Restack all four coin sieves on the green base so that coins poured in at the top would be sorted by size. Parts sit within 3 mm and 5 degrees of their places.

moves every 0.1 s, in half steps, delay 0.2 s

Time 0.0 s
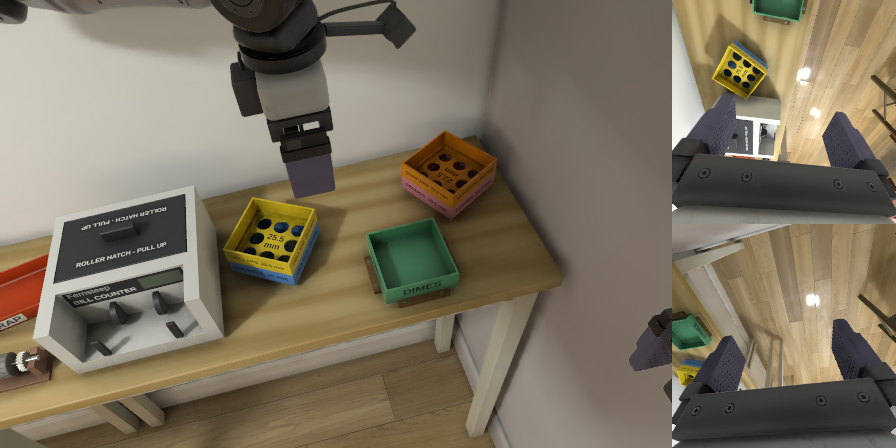C551 R552594277500600500519500402094e515544204 L483583342500600500519500402094e408542373

hold
R500504500 L500504500
R500518500e500518500 L500518500e500518500
R500536500e500536500 L500536500e500536500
R498550499e500548500 L498550499e500548500
R500554500e497548501 L500554500e499548497
R500552500e497546501 L500552500e499546497
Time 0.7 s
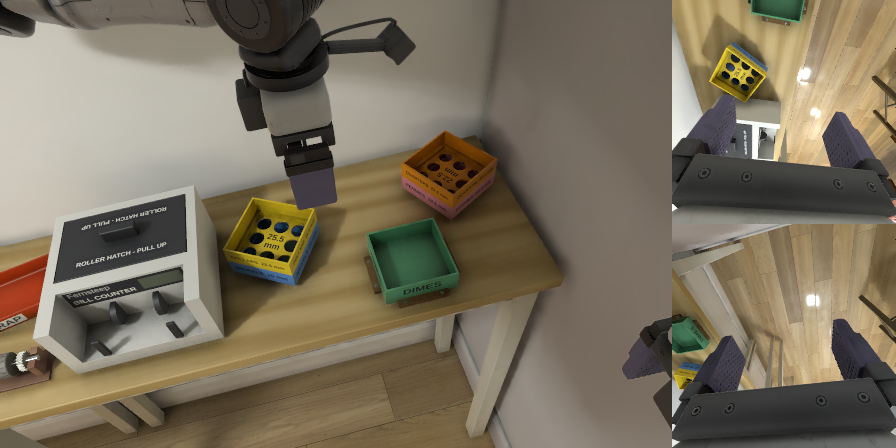C551 R552598277500600500519500402094e515547204 L483587342500600500519500402094e408545373

R500544500e500544500 L500544500e500542500
R500542500e500542500 L500542500e500542500
R502542501e500542500 L502540501e500542500
R500532500e503540499 L500532500e501540503
R500514500e503528497 L500516500e502526505
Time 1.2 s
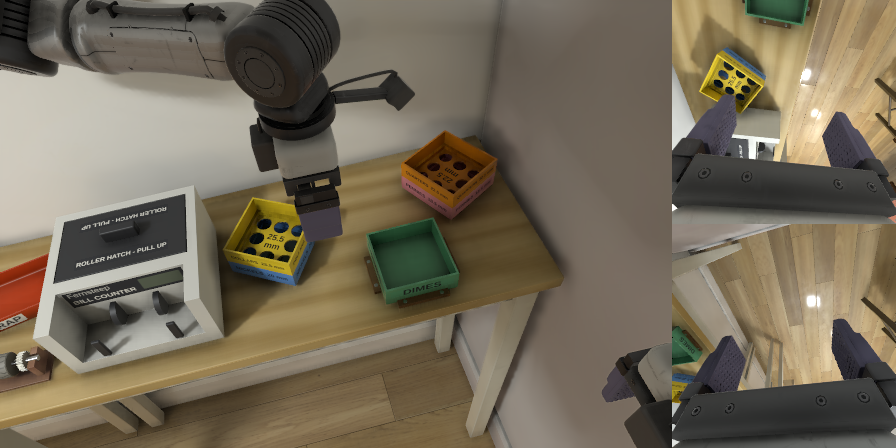C551 R552612277500600500519500402094e514559204 L483601342500600500519500402094e408557372

Le501510503
hold
R500502500
hold
L500500500500500500460
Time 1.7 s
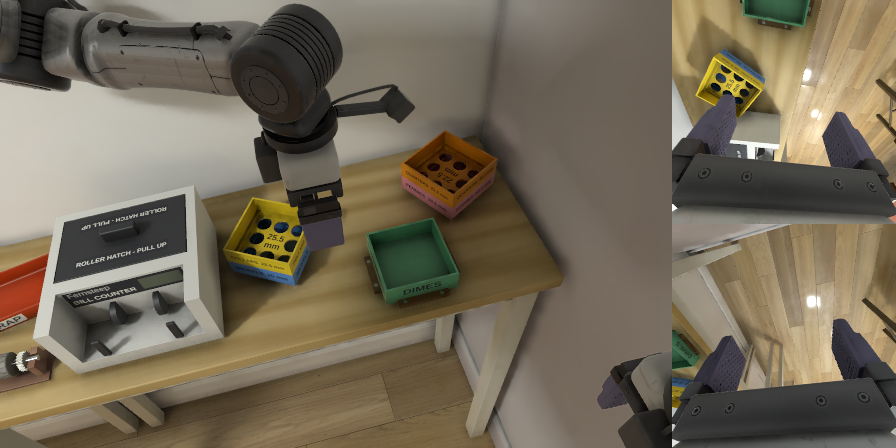C551 R552614277500600500519500402094e515565204 L483604342500600500519500402094e408562373

L499500502500496500460
L496500505500492500460
L492500510500482500500
L488500515500472500460
L485500518500464500460
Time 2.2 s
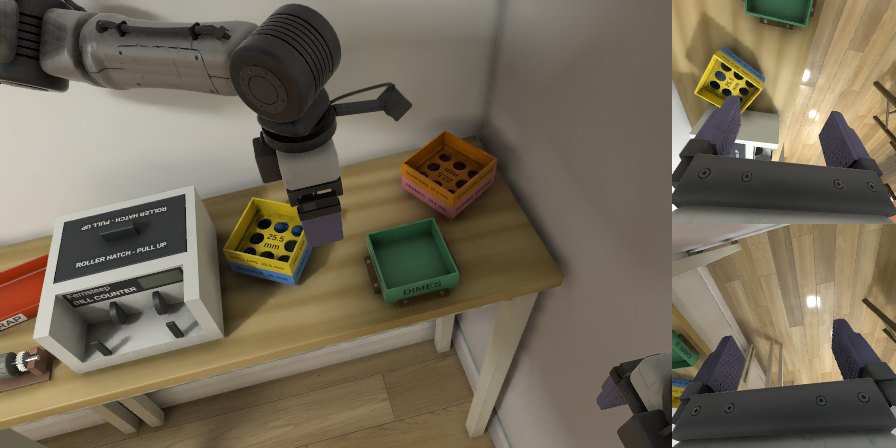C551 R552615277500600500519500402094e515565204 L483604342500600500523500403081e407562373

L484502520500460500460
L483502522500460500466
L482502521500460500500
L482514519500460500500
L484532520500458500500
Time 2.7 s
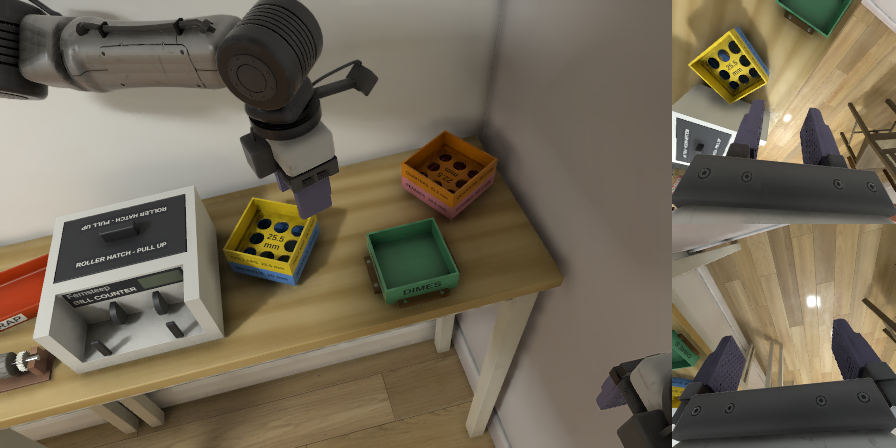C551 R552615277500600500519500402094e515565204 L479604347500600500554500416037e401563370

L484556520500460500500
L483570522502460501500
L482580521500460500500
L482580519500460500500
L484580520500462500500
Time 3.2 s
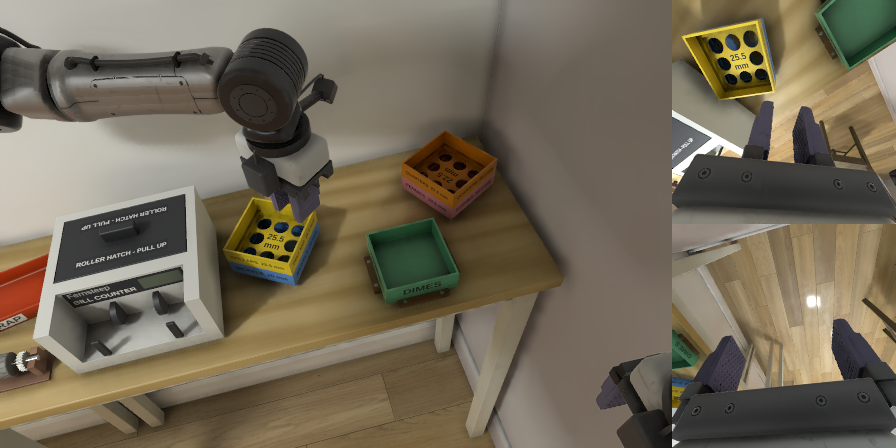C551 R552615277500600500519500402094e515565204 L475616353500600500581500441024e394567363

L487576519500464500500
L489558513500474500500
L493536508503484499500
L497516503
L500506500500498500500
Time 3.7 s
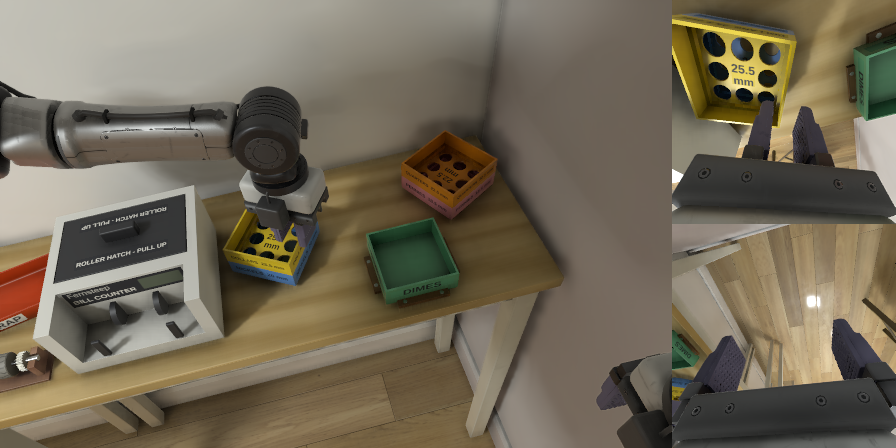C551 R552615277500600500519500402094e515565204 L471634357500600499594500466024e391574352

L500500500
hold
hold
hold
L502520501
L501538503500500500476
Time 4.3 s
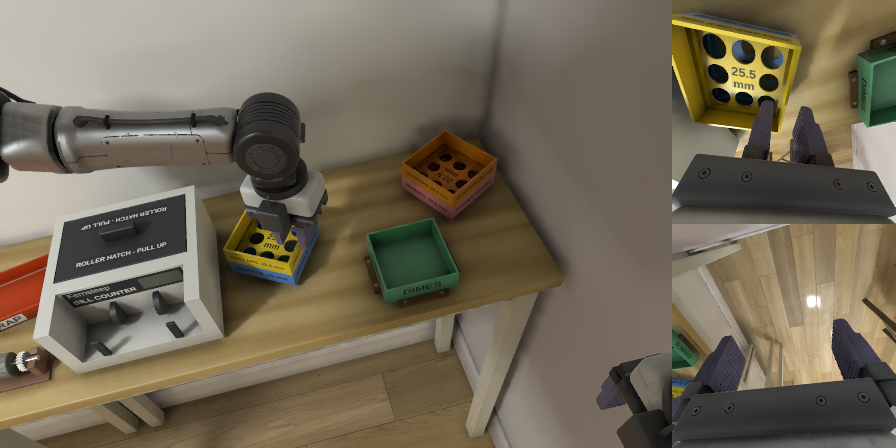C551 R552615277500600500519500402094e515565204 L471636357500600500595500469024e391575351

L500542500
L500530500
hold
L500504500
hold
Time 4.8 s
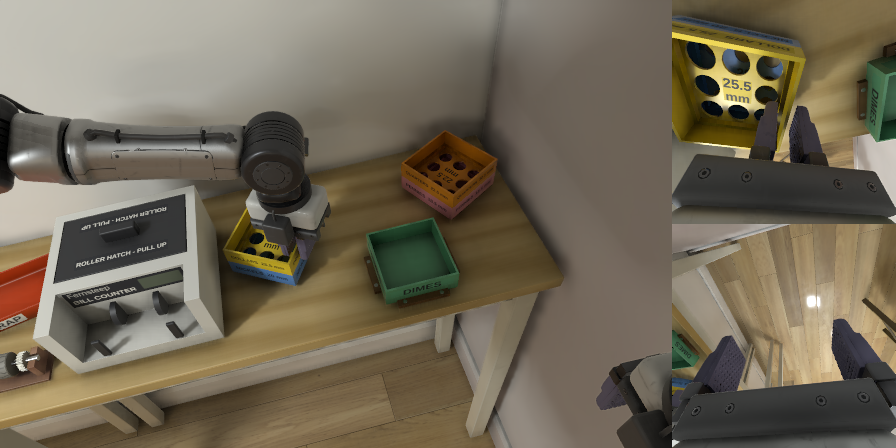C551 R552615277500600500519500402094e515565204 L471643358500600500595500469012e392576349

hold
L500488500
L503474499500502500500
L515448499500506500500
L532430495500512500500
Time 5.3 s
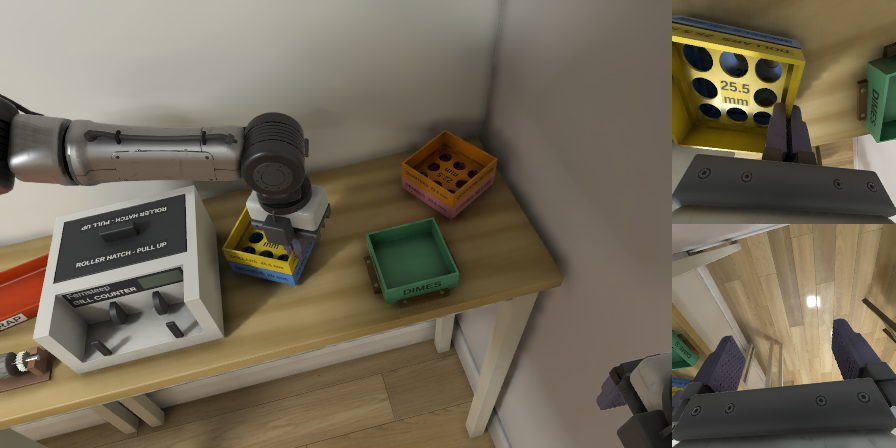C551 R552615277500600500519500402094e515565204 L471642357500600500595500469002e392576349

L558436492500524500500
L581460487500532500500
L595482486500536500500
L597494485500538500500
L595500484500540500500
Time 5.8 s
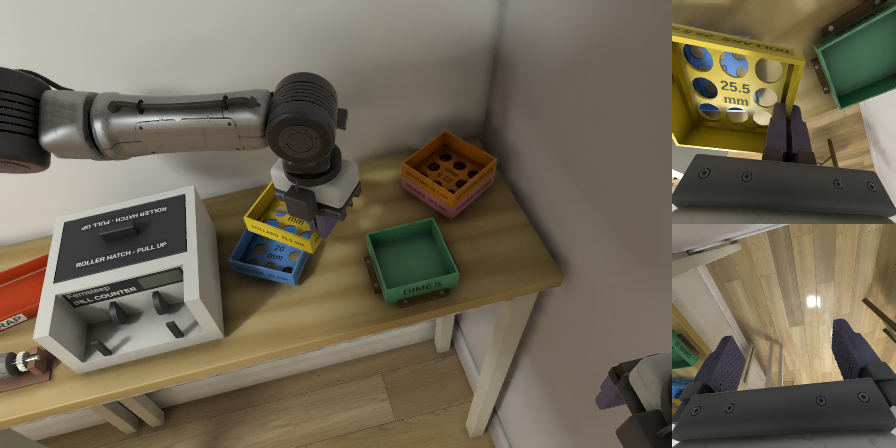C551 R552615277500600500519500402094e515565204 L485629355500600500587500451002e401576355

L598500483500538500500
L598500483500538500500
L597498485498538499500
L597498485498540499500
L595500484500538500500
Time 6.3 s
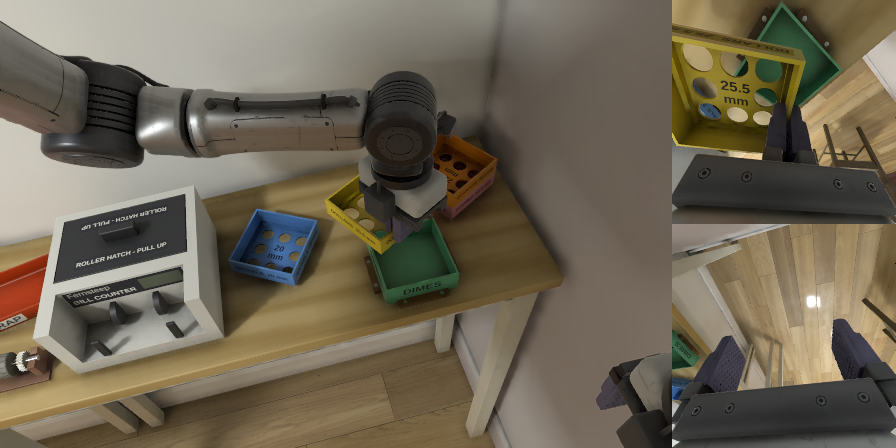C551 R552615277500600500519500402094e515565204 L510629351499600500565500424002e426578357

L597502485500538500500
L595508484501538498500
L588526486501536498500
L578548486500532500500
L553564490500522500500
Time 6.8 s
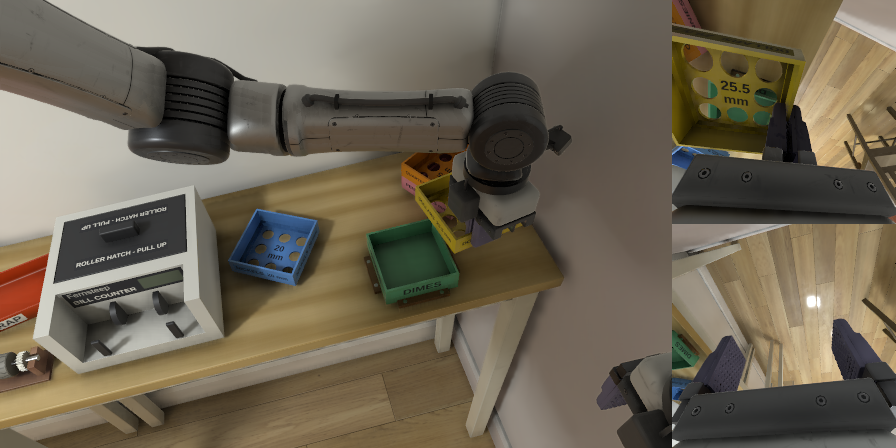C551 R552615277500600500519500402094e515565204 L535630347500600499535500406002e452576354

L527568495501510498500
L507556498501504498500
L500534500
L499514502
hold
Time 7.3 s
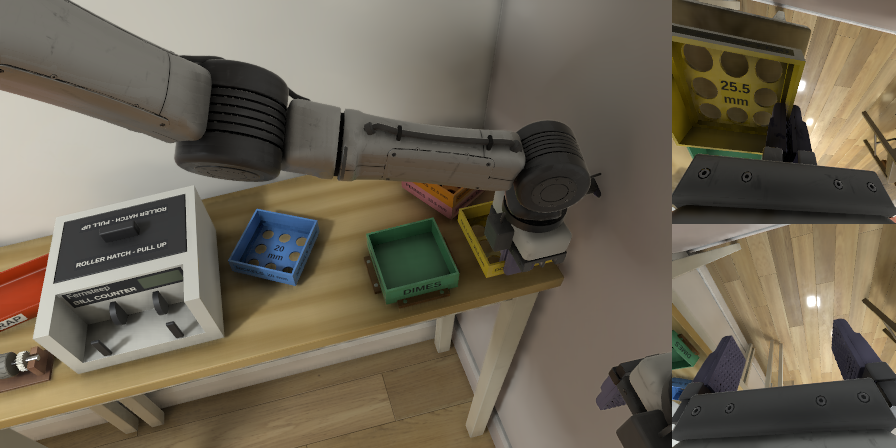C551 R552615277500600500519500402094e515565204 L545645345499600499522500402002e467575345

hold
hold
L500512500
L500524500502500501500
L501524498
L501518498500500500522
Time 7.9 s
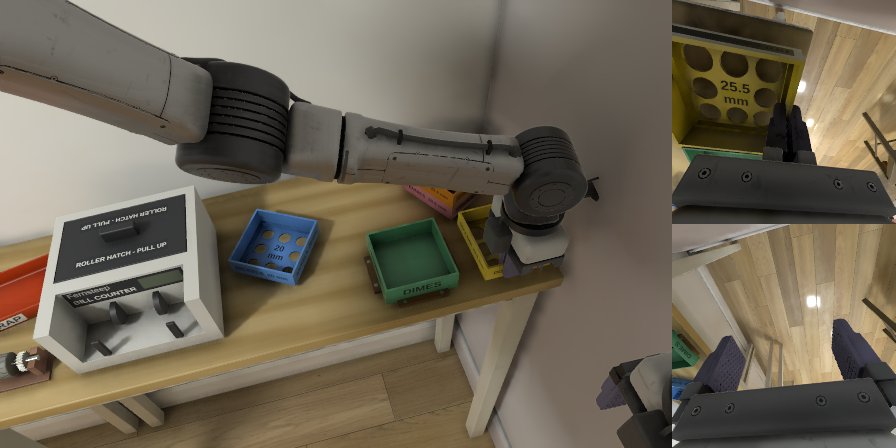C551 R552615277500600500519500402094e515565204 L545647346500600500522500402002e467575344

hold
hold
hold
hold
hold
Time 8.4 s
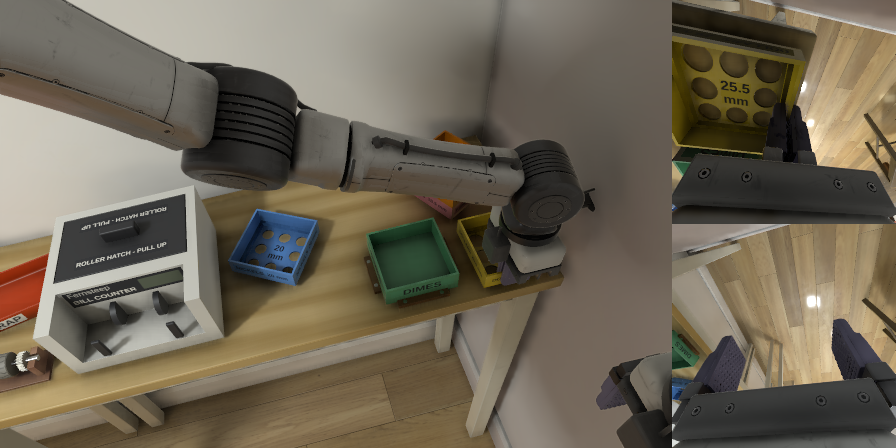C551 R552615277500600500519500402094e515565204 L545651345499600500522500402003e469575342

hold
hold
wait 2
L500488500
L500472500
L499444502
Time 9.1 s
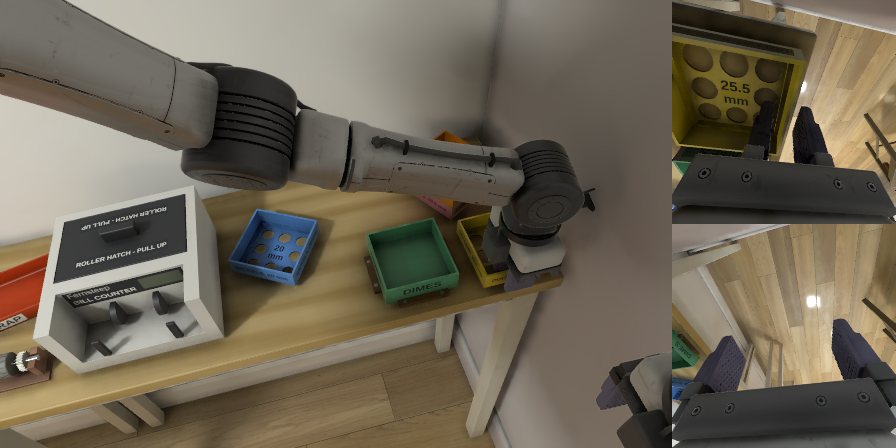C551 R552615277500600500519500402094e515565204 L545651345499600500522500402024e469575342

L499426504500498500500
L497434520500492500500
L491456537500484500500
L483478564500474500500
L476492583500466500500
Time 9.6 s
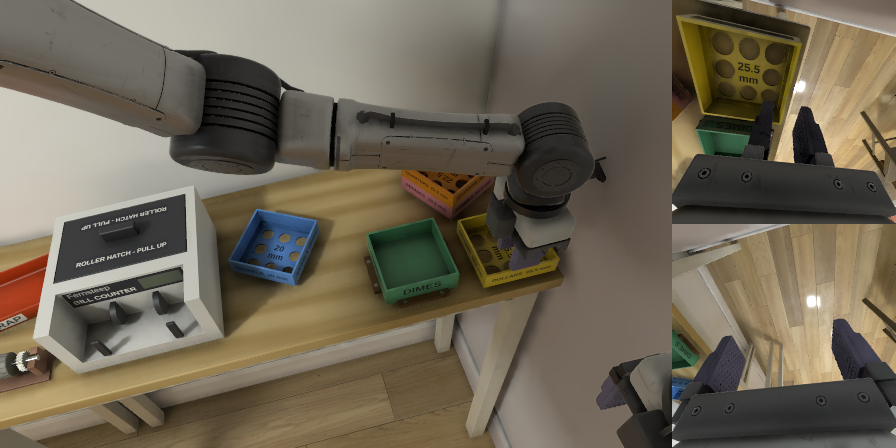C551 R552615277500600500519500402094e515565204 L544637347500600500524500403024e464574348

L473500597500460500500
L473500597500460500500
L476500594500462500500
L478500583500464500500
L484506560500474500500
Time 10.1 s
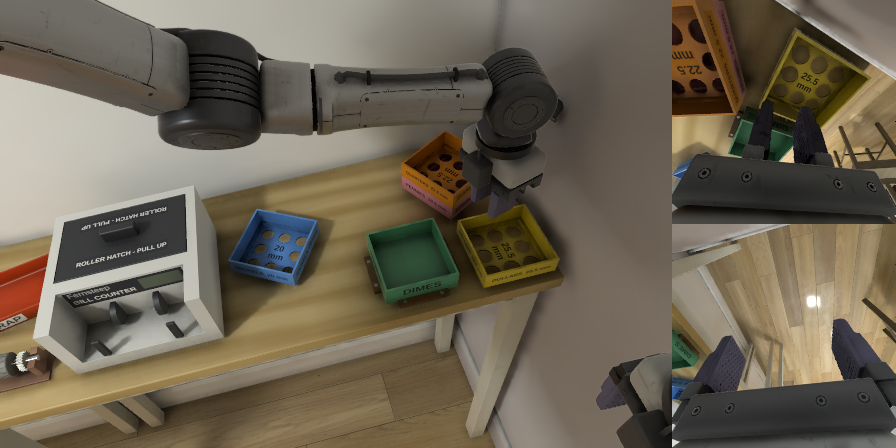C551 R552615277500600500519500402094e515565204 L539634368500600500552500414024e459572355

L490510533500486500500
L498508512
hold
L500500500502500501500
hold
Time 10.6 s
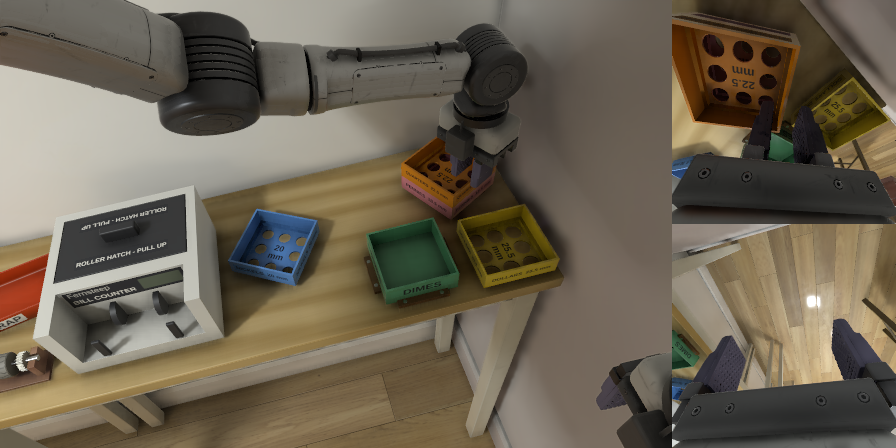C551 R552615277500600500519500402094e515565204 L535636381500600499567500426024e459570358

hold
L500522500
L500540500501500498476
L499542497
L499530497500500500500
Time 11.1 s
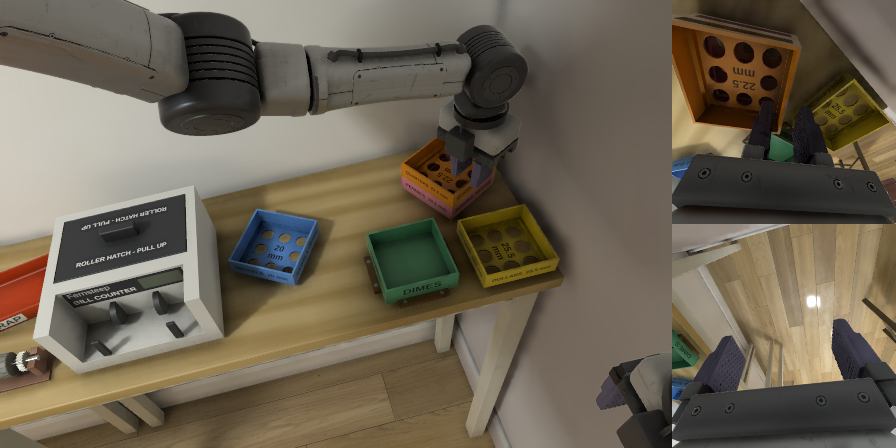C551 R552615277500600500519500402094e515565204 L535637381500600500567500426024e460570358

L500514500
L502504501
hold
hold
hold
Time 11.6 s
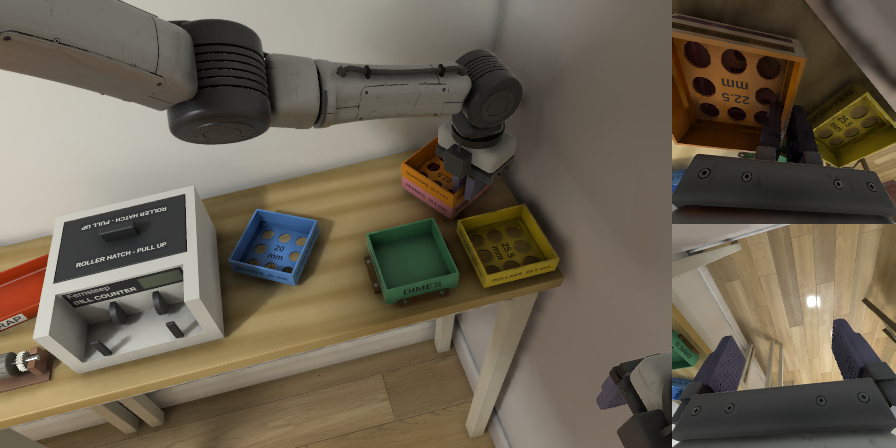C551 R552615277500600500519500402094e515565204 L535644381500600500567500426006e462571355

hold
hold
L500486500
L501470496500502500500
L504450482500508500500
L509440463500516500500e479498518
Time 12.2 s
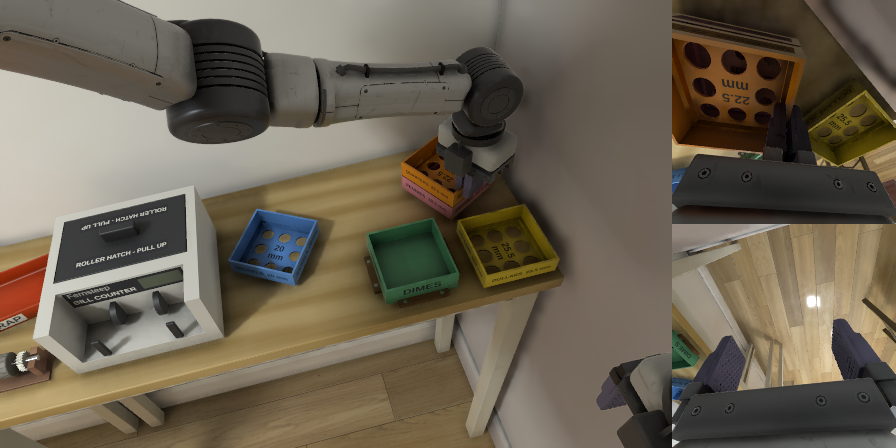C551 R552615277500600500519500402094e515565204 L535642381500600500567500426002e462571355

L517452438500526500500
L522476417497534501500
L525494403497540501500
L526502401500540500500
L525518409500538500500
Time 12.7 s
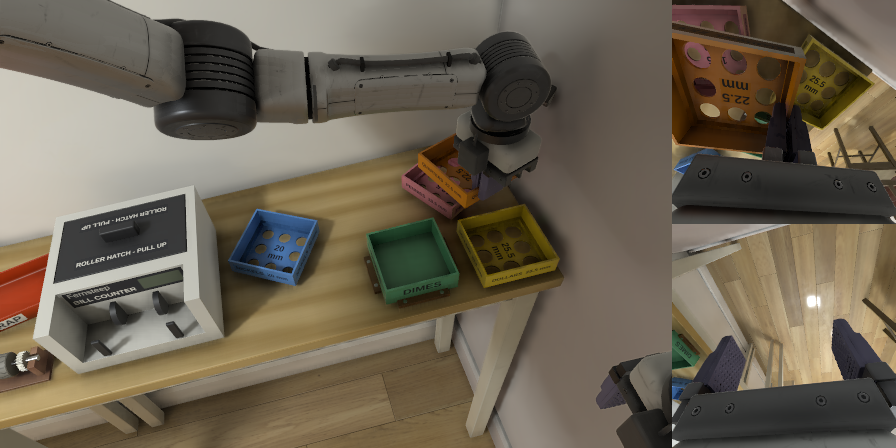C551 R552615277500600500519500402094e515565204 L539632366500600500550500414002e458571357

L524534417500534500500
L518536440500526500500
L509530465500516500500
L502516488
hold
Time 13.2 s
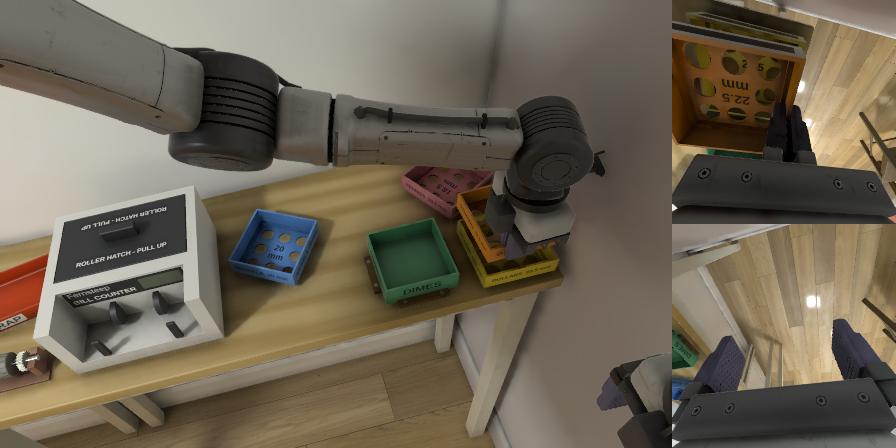C551 R552615276500600500519500402094e515565204 L544638346500600500523500403002e464574348

hold
hold
L499502502
L500508500
L500510500
L500512500
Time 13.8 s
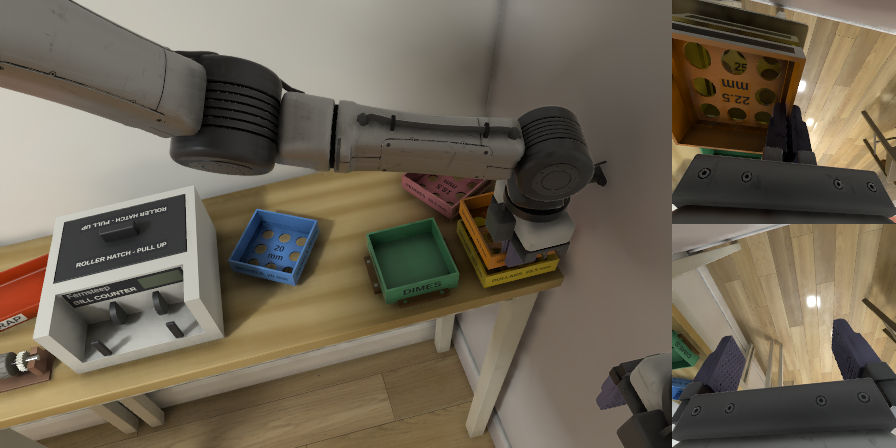C551 R552615277500600500519500402094e515565204 L544639345500600500522500402002e465575347

L500512500
L500512500
L500510500
L500512500500500500522
hold
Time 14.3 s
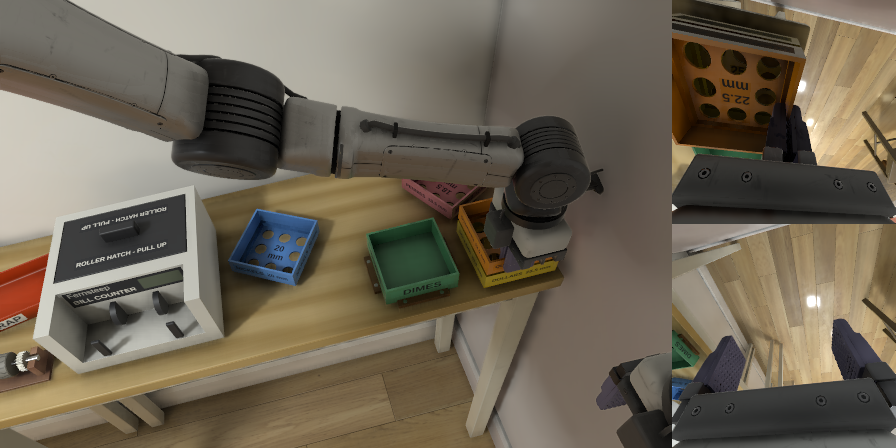C551 R552615277500600500519500402094e515565204 L544642345500600500522500402002e465575346

hold
hold
hold
hold
hold
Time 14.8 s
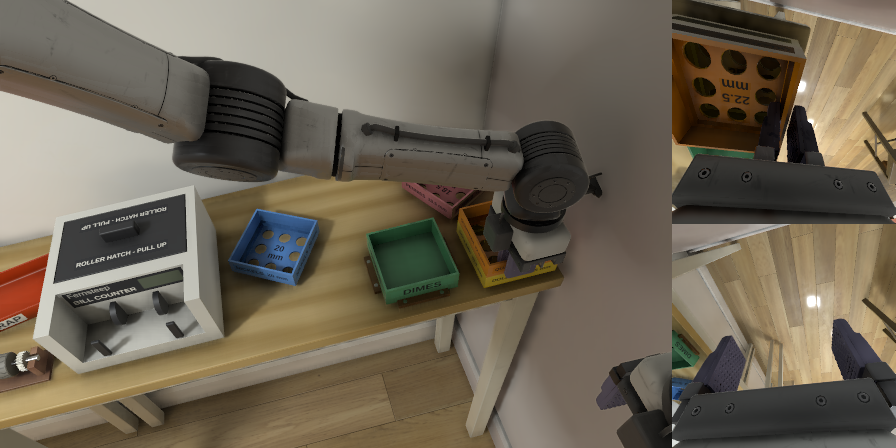C551 R552615277500600500519500402094e515565204 L544644345500600500522500402012e466575345

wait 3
L500488500
L500472500
L501460503
L498458506500498500500
L494472521500490500500
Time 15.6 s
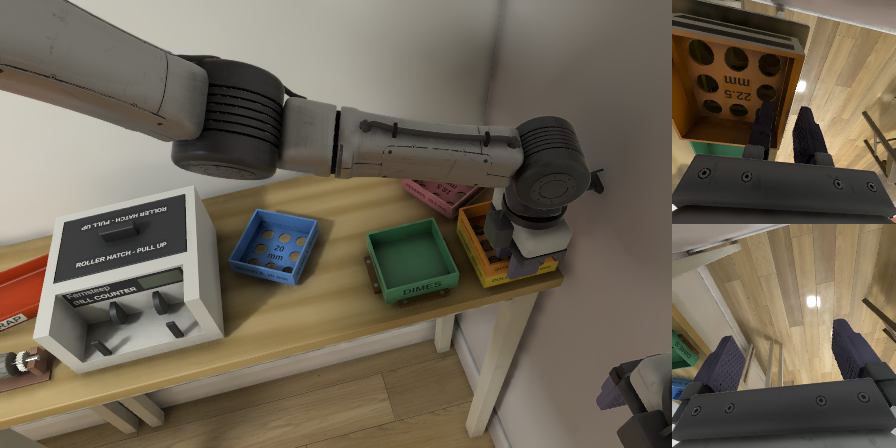C551 R552615277500600500519500402094e515565204 L544641345500600500522500402024e465575346

L488490543500482500500
L481500568500472500500
L477500585500464500500
L473500597500460500500
L475500595500460500500
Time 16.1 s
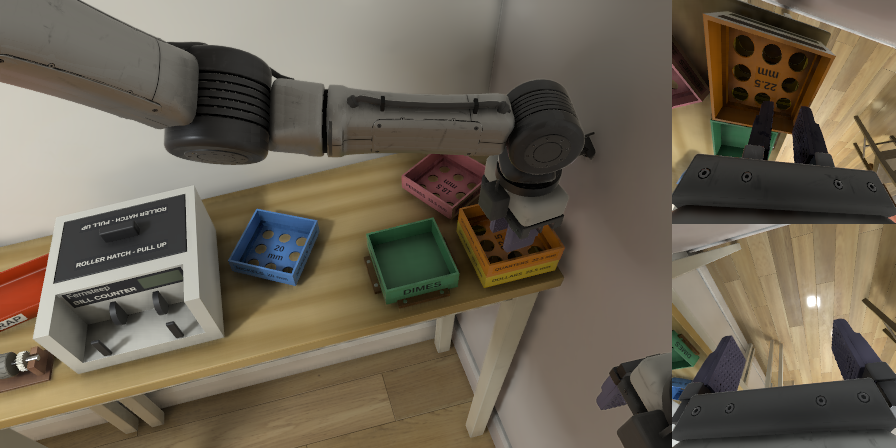C551 R552615277500600500519500402094e515565204 L542635353500600500533500406024e462574351

L477500590500462500500
L479500580500466500500
L484500556500478500500
L491502531500488500500
L498518510
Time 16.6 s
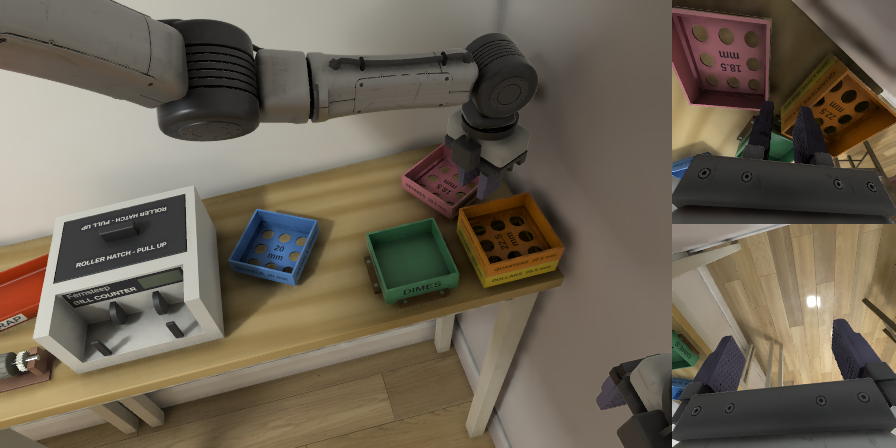C551 R552615277500600500519500402094e515565204 L536635377500600500563500423024e459571357

L501534503
L501536498
L499528497
L500516500
L500506500
